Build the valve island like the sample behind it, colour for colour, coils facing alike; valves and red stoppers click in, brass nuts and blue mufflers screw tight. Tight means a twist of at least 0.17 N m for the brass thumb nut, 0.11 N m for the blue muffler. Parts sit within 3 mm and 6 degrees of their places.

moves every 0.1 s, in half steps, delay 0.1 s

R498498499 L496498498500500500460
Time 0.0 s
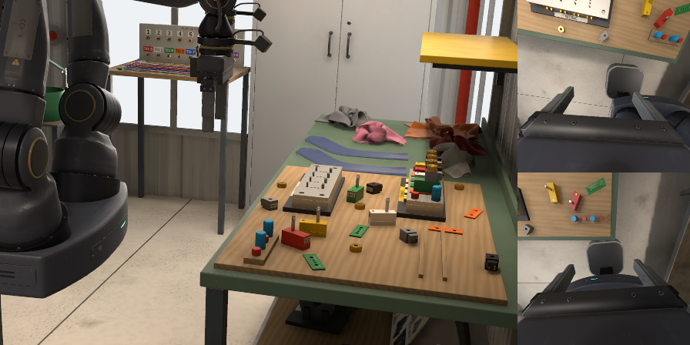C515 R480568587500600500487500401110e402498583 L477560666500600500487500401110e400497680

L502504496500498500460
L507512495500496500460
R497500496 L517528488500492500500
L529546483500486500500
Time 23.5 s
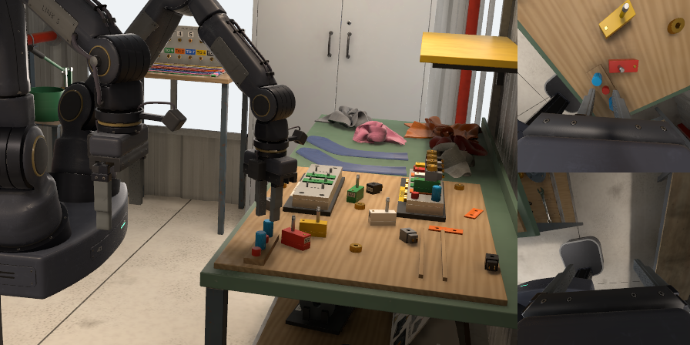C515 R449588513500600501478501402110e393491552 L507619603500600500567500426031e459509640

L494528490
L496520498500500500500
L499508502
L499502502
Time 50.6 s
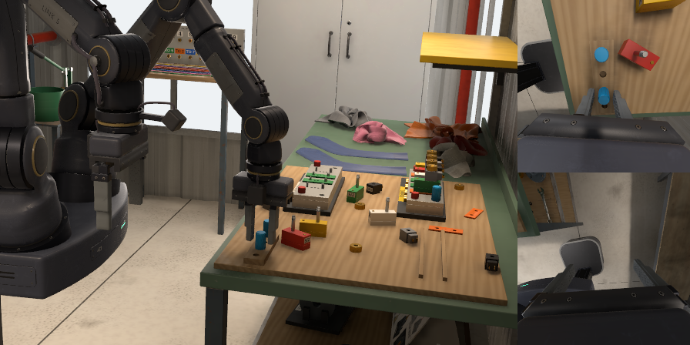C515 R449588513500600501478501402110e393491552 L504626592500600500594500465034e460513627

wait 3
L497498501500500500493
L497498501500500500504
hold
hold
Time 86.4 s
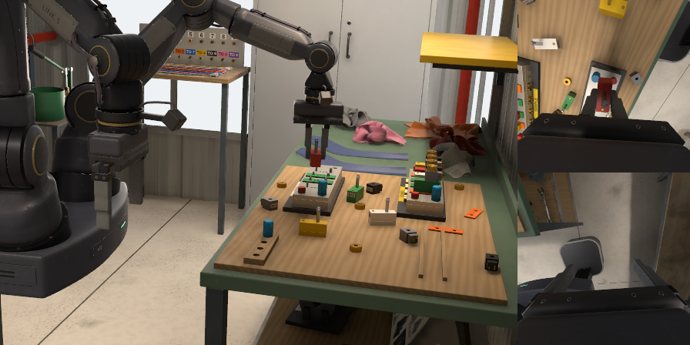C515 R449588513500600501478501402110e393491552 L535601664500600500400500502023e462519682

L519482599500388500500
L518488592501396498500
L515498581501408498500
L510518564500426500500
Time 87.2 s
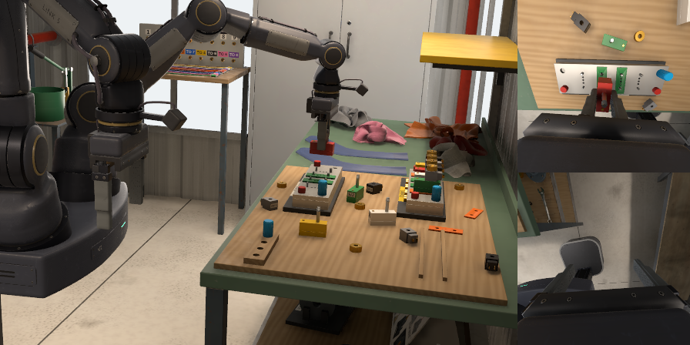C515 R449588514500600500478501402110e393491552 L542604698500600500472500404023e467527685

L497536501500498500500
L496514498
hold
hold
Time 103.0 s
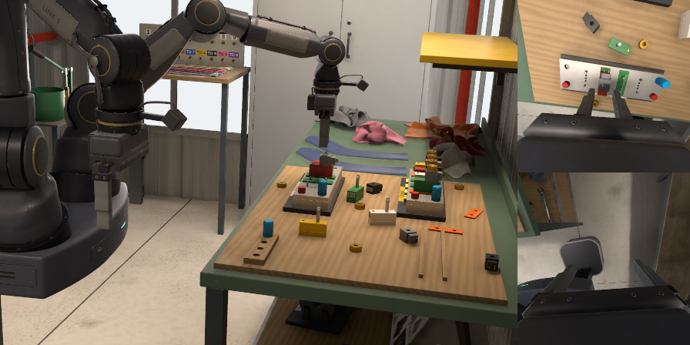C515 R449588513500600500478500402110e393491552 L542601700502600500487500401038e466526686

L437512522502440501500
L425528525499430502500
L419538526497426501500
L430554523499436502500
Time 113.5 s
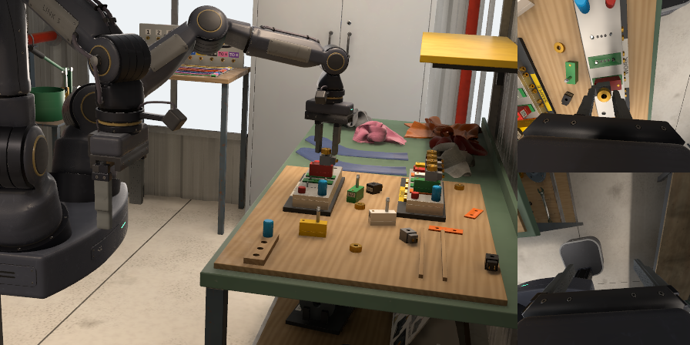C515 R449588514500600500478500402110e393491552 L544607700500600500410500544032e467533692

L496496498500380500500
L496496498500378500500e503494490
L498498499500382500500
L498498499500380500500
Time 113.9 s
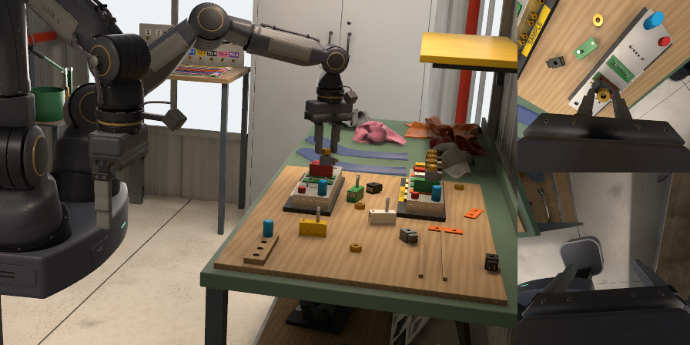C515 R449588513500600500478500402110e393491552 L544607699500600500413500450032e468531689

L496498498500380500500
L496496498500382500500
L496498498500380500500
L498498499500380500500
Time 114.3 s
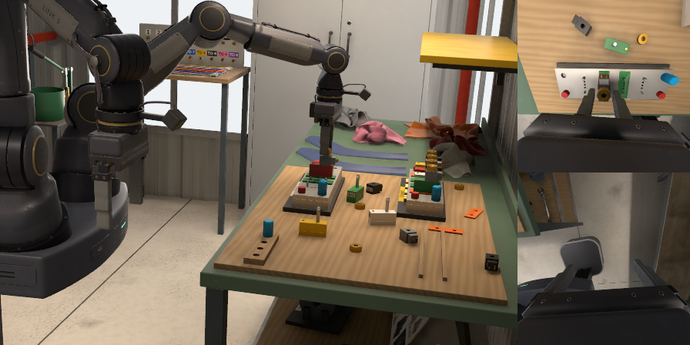C515 R449588513500600500478500402110e393491552 L544606699500600500481500402032e469530686

L498498499500380500500
L498498499500382500500
L498498499500380500500
L496498498500382500500
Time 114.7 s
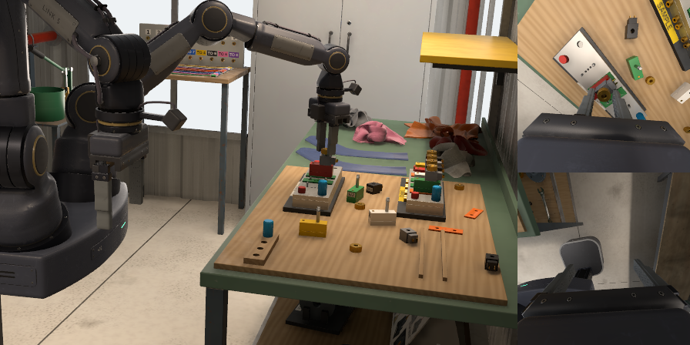C515 R449588513500600500478500402110e393491552 L544607699500600500562500422032e470528682

L496498498500380500500
L498498499500378500500
L498498499500380500500
L498498499500380500500e505498487
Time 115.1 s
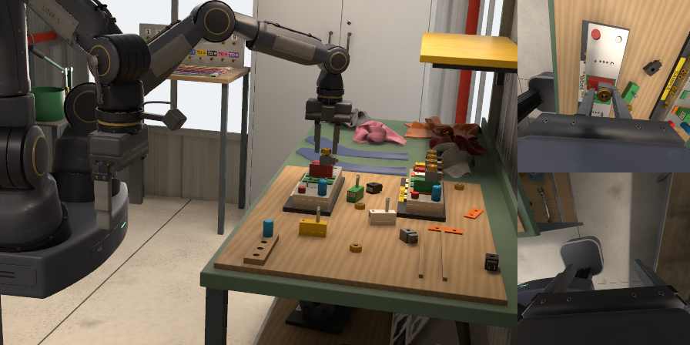C515 R449588513500600500478500402110e393491552 L544607699500600500600500496032e471527678

L498496499501380498500
L497498501500380500500
L498498499500378500500
L498498499500382500500
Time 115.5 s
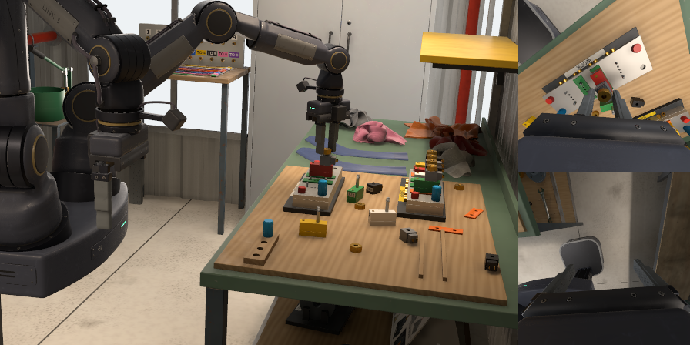C515 R449588513500600500478500402110e393491552 L544606699500600500568500573032e472527675

L498498499500384500500
L496498500500404500500
L498498499502430501484
L498498499502464501500
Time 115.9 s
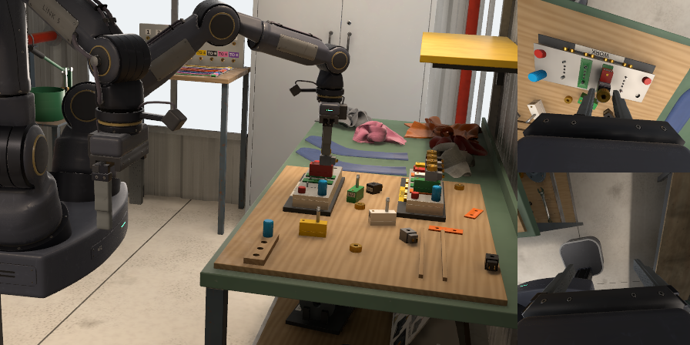C515 R449588513500600500478500402110e393491552 L544606699500600500500500600032e474527671

hold
L498498499501498498500
hold
hold
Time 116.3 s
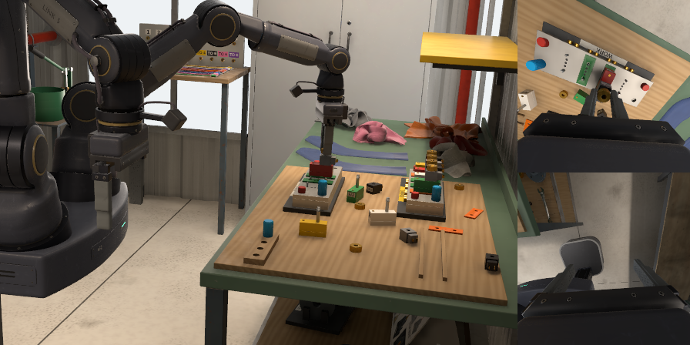C515 R449588513500600500478500402110e393491552 L544607699500600500489500599024e474527670

L498498499500504500500
L498498499500524500492
L498498499500548500500
L498498499500580500500
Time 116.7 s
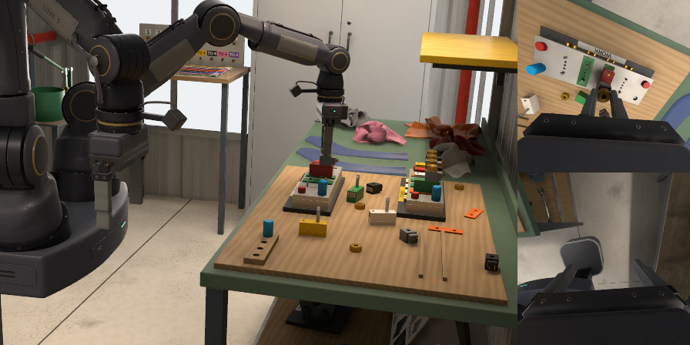C515 R449588513500600500478501402110e393491552 L544607699500600501500499600023e474527670

L498498499500606500500
L498498499498616499500
L496498498499618502500
L496498498499618502500
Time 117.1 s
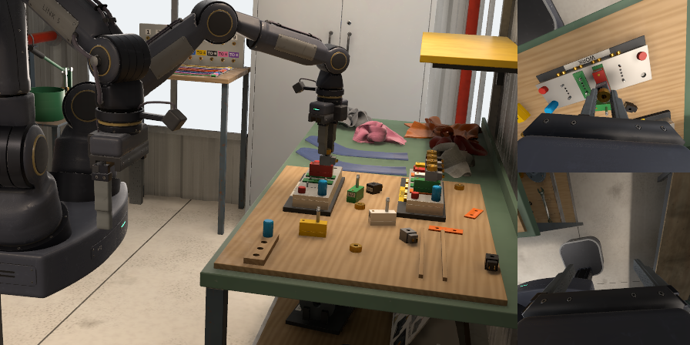C515 R449588513500600500478501402110e393491552 L544607699501600500568499573023e473527673

L496498498500620500500
L496498498500618500500
L496498498499618502500
L496498500499618502500
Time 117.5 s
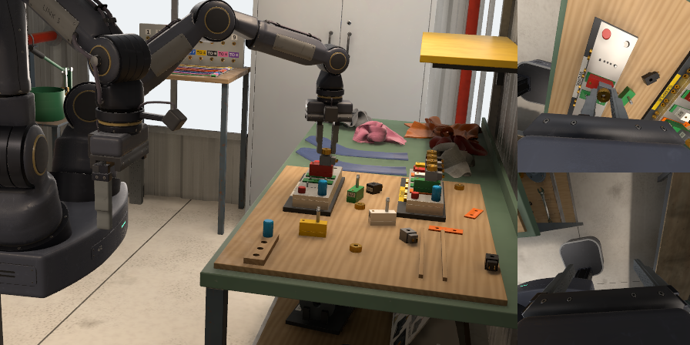C515 R449588513500600500478501402110e393491552 L544607699501600501600499497023e471527677

L496498500499622502500e494510526
L496498500500620500500
L496498500500622500500
L496498500500620500500
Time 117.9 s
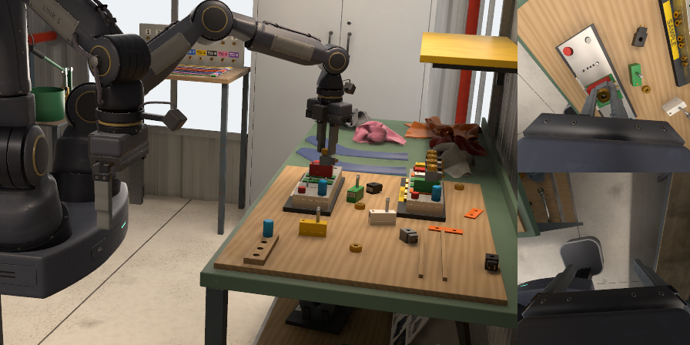C515 R449588514500600500478500402110e393491552 L544607699501600500563500422023e470528682

L496498500500622500500
L496498500500620500500
L496498500502620501500
L496498500502620501500
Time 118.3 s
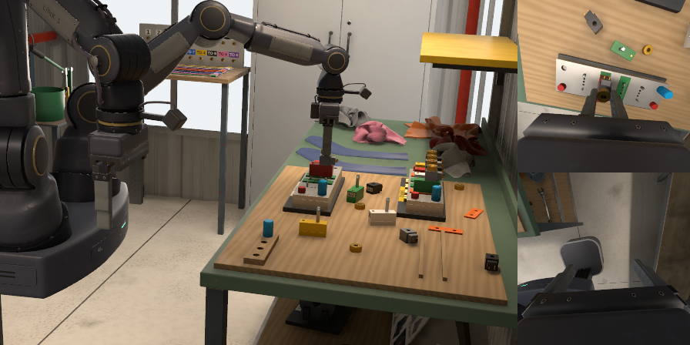C515 R449588513500600500478500402110e393491552 L544607699501600500482500402023e469529685

L495498502502622501500
L495498502500622500500
L495498502500618500500
L495498502502620501500
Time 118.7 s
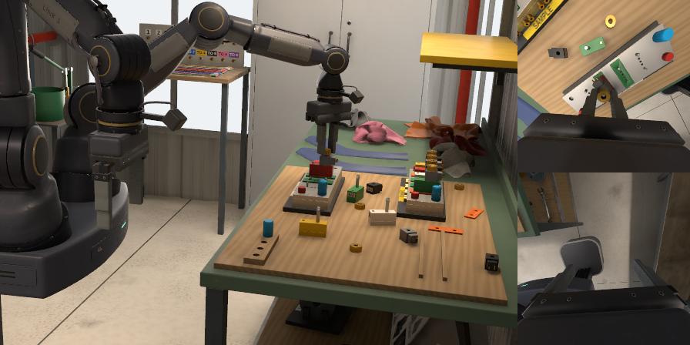C515 R449588513500600500478501402110e393491552 L544607699500600500419500441023e468531688

L496498503502620501500
L496498503500620500500
L496498503501618498500
L497498501501618498500e495512518
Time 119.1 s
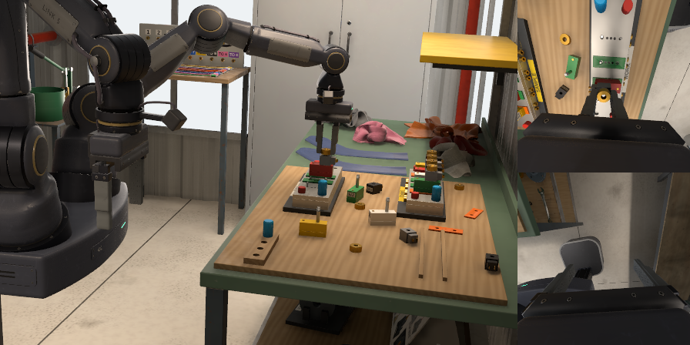C515 R449588513500600500478501402110e393491552 L544607699500600500403500524023e468533691

L497498501501616498500
L497498501500596500500
L497498501500566500500
L498498499502536501500
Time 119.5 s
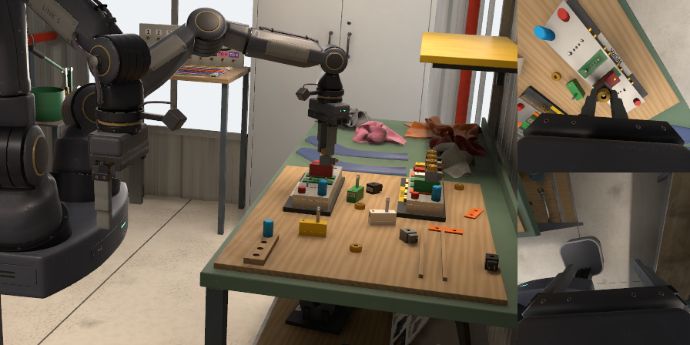C515 R449588514500600500478500402110e393491552 L544607699500600500453500588023e467535694

L498498499502514501500
hold
hold
L498498499500498500510
L498498499500498500509
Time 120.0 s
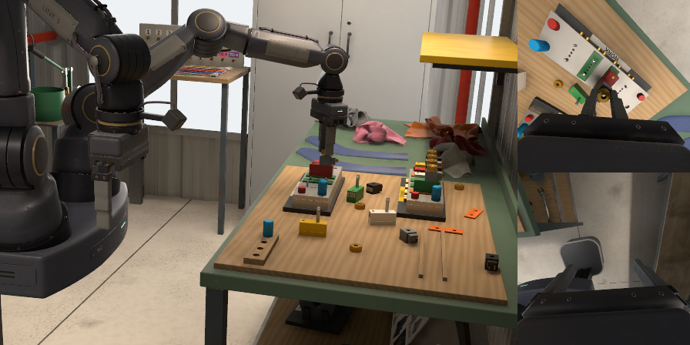C515 R449588513500600500478500402110e393491552 L544607699500600500463500593023e467535695

hold
hold
L496498498503498499500
L496498498501478498500
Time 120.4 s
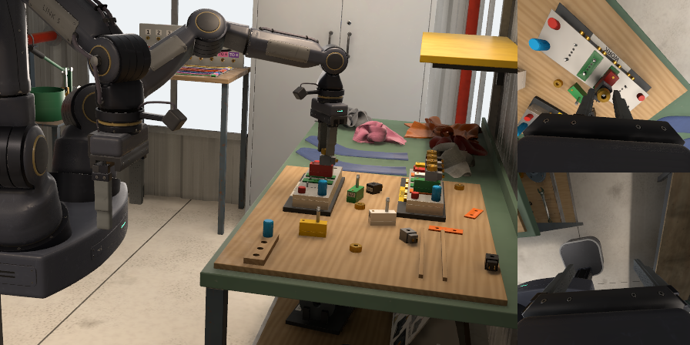C515 R449588514500600500478500402110e393491552 L544607699500600500462500593033e467535695

L498496499500452500500
L498498499500420500500
L498498499500396500500
L496498498500384500500
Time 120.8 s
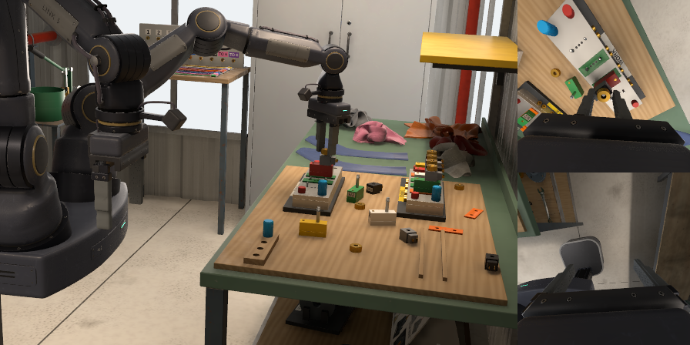C515 R449588514500600500478500402110e393491552 L544607699500600500442500581032e467534693

L496498498500380500500
L498498499500380500500
L498496499500378500500
L497496501500382500500e503496490
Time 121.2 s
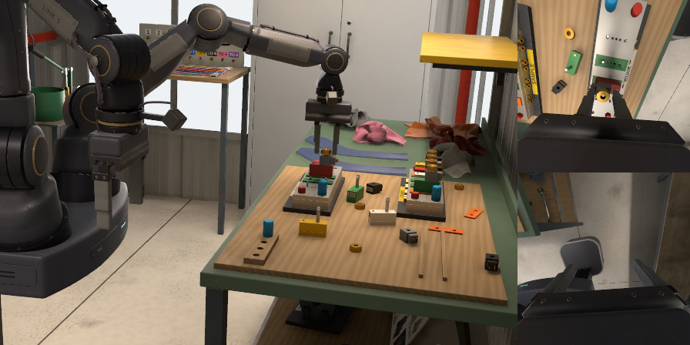C515 R449588514500600500478500402110e393491552 L544607699500600500400500501032e468532690

L498498499500380500500
L496500498500382500500
L498498499500380500500
L498496499500382500500
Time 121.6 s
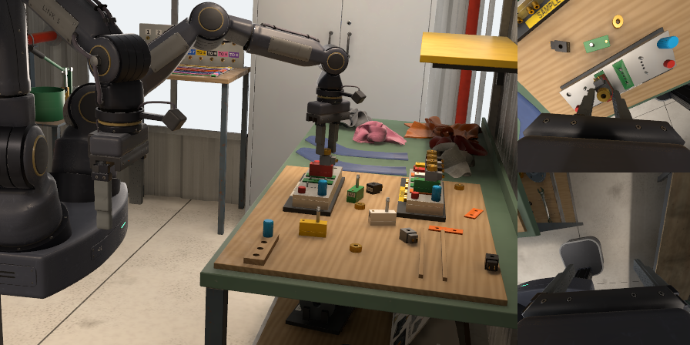C515 R449588514500600500478500402110e393491552 L544607699500600500434500425032e468530688

L498498499500378500500
L496498498500382500500
L496498498500382500500
L498498499500380500500
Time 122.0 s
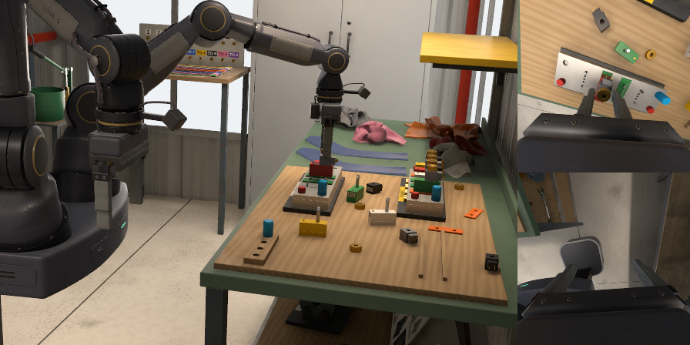C515 R449588513500600500478500402110e393491552 L544607699500600500514500401032e469529684

L498498499500382500500
L498498499500382500500
L496498498500378500500
L498498499500378500500
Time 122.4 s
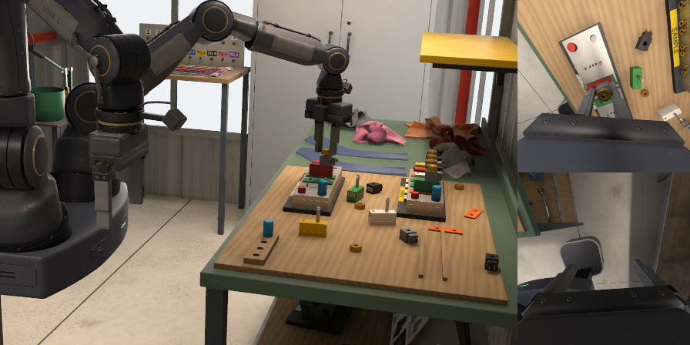C515 R449588513500600500478500402110e393491552 L544607699500600500584500445032e470528680

L498498499500378500500e505498487
L498498499500380500500
L498498499500382500500
L498498499501380498500
